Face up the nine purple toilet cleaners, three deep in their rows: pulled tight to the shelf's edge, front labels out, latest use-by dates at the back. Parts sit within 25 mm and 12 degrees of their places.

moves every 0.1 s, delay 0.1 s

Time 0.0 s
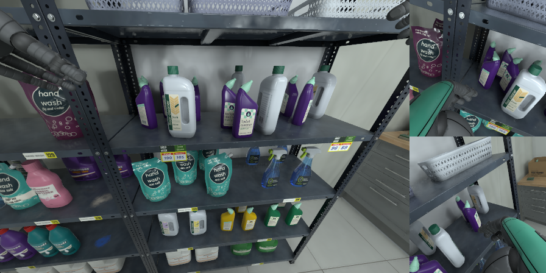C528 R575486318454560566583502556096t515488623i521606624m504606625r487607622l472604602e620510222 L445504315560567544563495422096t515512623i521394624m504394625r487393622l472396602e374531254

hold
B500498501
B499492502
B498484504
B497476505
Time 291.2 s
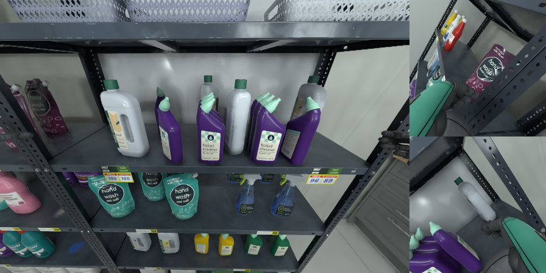C527 R598538311422526557559500581096t516482620i521610622m504611623r488612619l472609599e602595216 L371540330510526596599500490096t515511623i521396624m504394625r487394621l473399604e404602242

L518514497500516500500l499493496
L520513498500515500500t500502499l500497498
L521514500500515500500l499497498
L522514504500513500500l500499499e507504487
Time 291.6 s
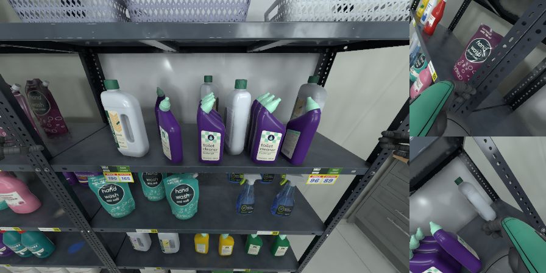C527 R598538311422526557559500581096t516482620i521610622m504611623r488612619l472609599e602595216 L380547329531526591594500467096t515517620i521390622m504389623r487388619l472392600e409606235

L523513507500511500500
L524512514500510500500
L524511521500510499500
L522509529500509500500
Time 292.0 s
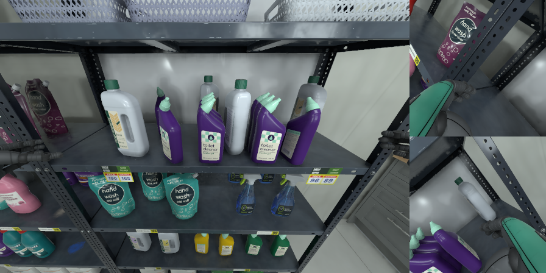C527 R598538311422526557559500581096t516482620i521610622m504611623r488612619l472609599e602595216 L391552334546526585588500452096t515517620i521390622m504389623r487388619l472391599e412607232

L517507534500509500500
L511504538500509500500
L507501540500509500500
L504500543500509500500
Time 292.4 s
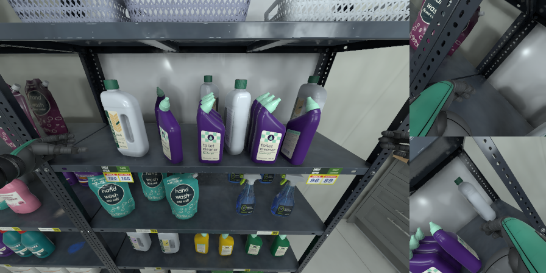C527 R598538311422526557559500581096t516482620i521610622m504611623r488612619l472609599e602595216 L398555348558526578580500440096t515517620i521390622m504389623r487388619l472391599e409606239

L502499545500509500500
L502499546500510500500
L503499544500509500500
L506500541500508500500
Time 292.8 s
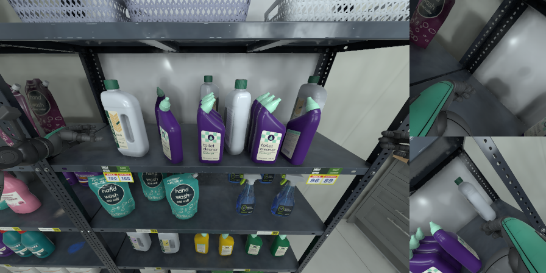C527 R598538311422526557559500581096t516482620i521610622m504611623r488612619l472609599e602595216 L400555367569526568570500429096t515517620i521390622m504389623r487388619l472391599e403599252

L509500538500507500500
L513499535500507500500
L518499532500507500500
L523500528500508500500
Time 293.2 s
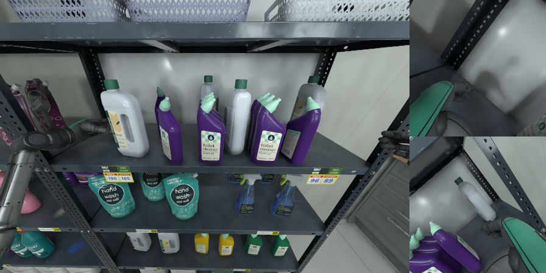C527 R598538311422526557559500581096t516482620i521610622m504611623r488612619l472609599e602595216 L406555383577526559561500421096t515517620i521390622m504389623r487388619l472391599e402592265

L527500526500509500500
L532500526500510500500
L536500525500512500500
L538500523500513500500
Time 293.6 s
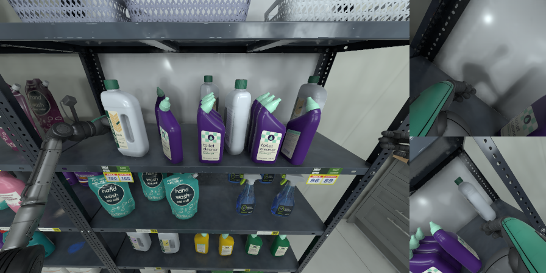C527 R598538311422526557559500581096t516482620i521610622m504611623r488612619l472609599e602595216 L419555394584526547549500413096t515517620i521390622m504389623r487388619l472391599e406586276

L535499521500512500500
L529500517500509500500
L521500512500507500500
L511500506
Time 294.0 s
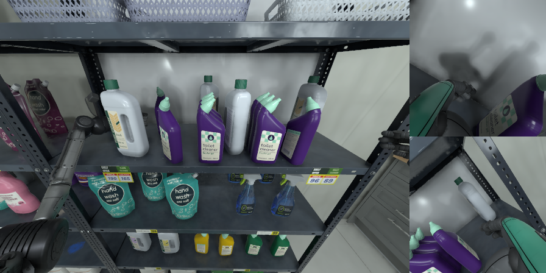C527 R598538311422526557559500581096t516482620i521610622m504611623r488612619l472609599e602595216 L433555401591526532533500406096t515517620i521390622m504389623r487388619l472391599e412580286

hold
hold
hold
hold
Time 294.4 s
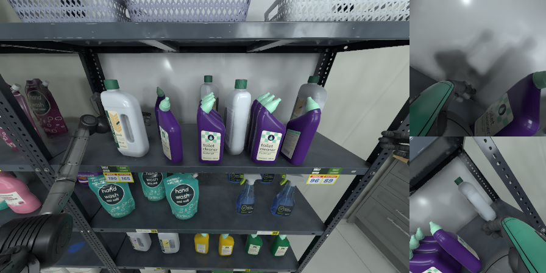C527 R598538311422526557559500581096t516482620i521610622m504611623r488612619l472609599e602595216 L435555402592526531532500405096t515517620i521390622m504389623r487388619l472391599e414578288

hold
L503500503500504500500
L506500506500508500500
L510499509500511500500
L513500511500513500500
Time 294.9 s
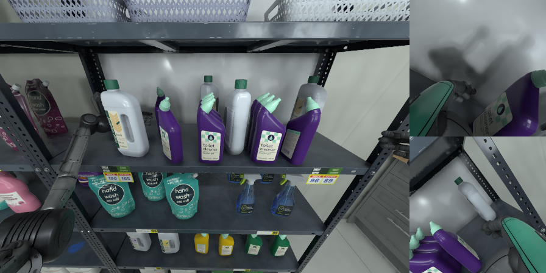C527 R598538311422526557559500581096t516482620i521610622m504611623r488612619l472609599e602595216 L436555403593526525526500403096t515517620i521390622m504389623r487388619l472391599e415575290

L519499511500511500500
L524499510500507500500
L523500506
L517500503
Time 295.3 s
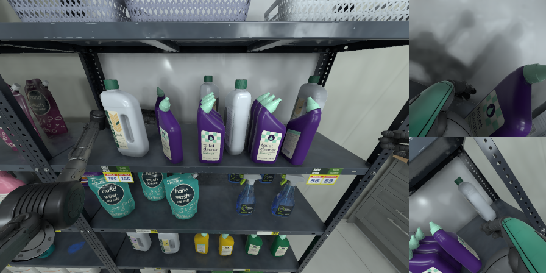C527 R598538311422526557559500581096t516482620i521610622m504611623r488612619l472609599e602595216 L444555407596526510511500401096t515517620i521390622m504389623r487388619l472391599e420563298

L509500501
hold
hold
hold
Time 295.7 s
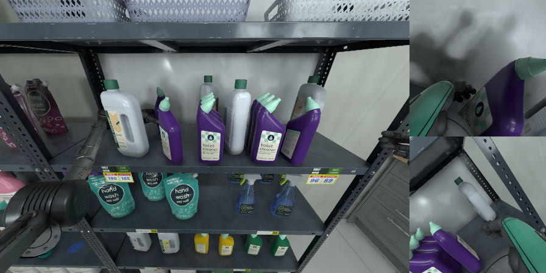C527 R598538311422526557559500581096t516482620i521610622m504611623r488612619l472609599e602595216 L449555408596526510510500401096t515517620i521390622m504389623r487388619l472391599e422564298

L500500500499500500500t500498502i500503502m500503502r500503502l500503502
L501499500t500492504i500508504m500509502r500509502l500507505
L502499500t500488504i500513504m500513502r500513502l500510506
Lt500487503i500513502m500512501r500511501l500509505
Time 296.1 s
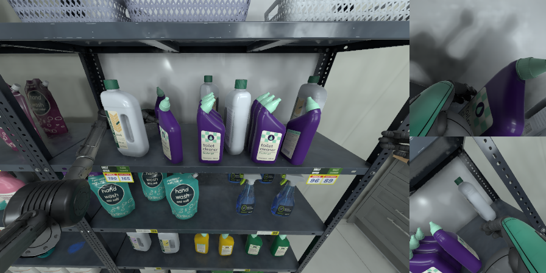C527 R598538311422526557559500581096t516482620i521610622m504611623r488612619l472609599e602595216 L449555408596526510510499401096t515513623i521394624m504395625r487394621l472395602e422563298

Lt500491501i500510500m500511500r500511500l500506503
Lt500496500i500510500m500511500r500511500
Lt500501500i500499500m500500499r500505500
Lt500489502i500503501m500501500l500505502
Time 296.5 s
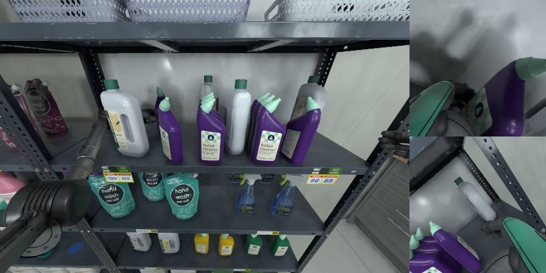C527 R598538311422526557559500581096t516482620i521610622m504611623r488612619l472609599e602595216 L449555408596526510511500401083t515505624i521408625m504407625r487408621l472403606e422563298

Lt500474502i500508501m500501500r500502500
Lt501467500i499515500m500507500r500505500
Lt501470500m500508500
Li500516501m500510500l500501501
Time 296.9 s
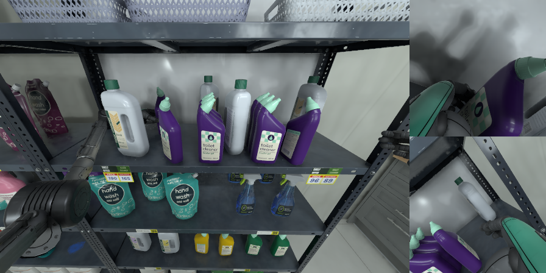C527 R598538311422526557559500581096t516482620i521610622m504611623r488612619l472609599e602595216 L449555408596526510510500401079t515500625i521407626m504406625r487407621l472407608e422563299

Lr501507501
Li500515501
hold
R495501501500498500500 L500498500
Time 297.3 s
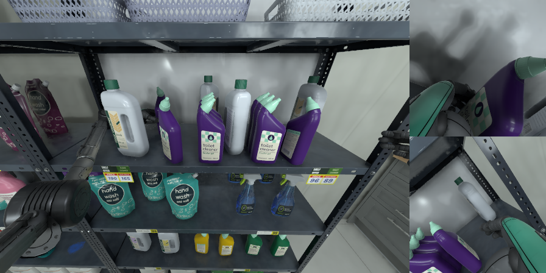C527 R598538311422526557559500581096t516482620i521610622m504611623r488612619l472609599e602595216 L449555408596526510510500401078t516501625i521408626m504407625r487407622l472408608e422563298

R485505504500495500500 L500495500
R472506506500491500500 L496491498500499500500
R460504508500486500500 L487486493500496499500
R453501509500483500500 L477483486500492499500i500515500r501505500
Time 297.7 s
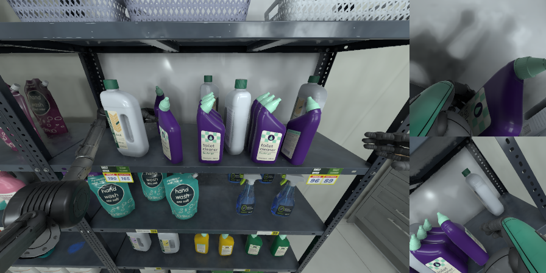C528 R589540312416525549550500586096t516482620i521610622m504611623r488612619l472609599e601595216 L448553407596526511512499401078t515500625i521408626m503406625r487407622l472408608e421564298

R450499509500483500500 L468480480501489500500
R450498509500483500500 L462480475501487500500
R452499509500483500500 L458481473500486500500
R454500509500485500500 L458484472500485500500
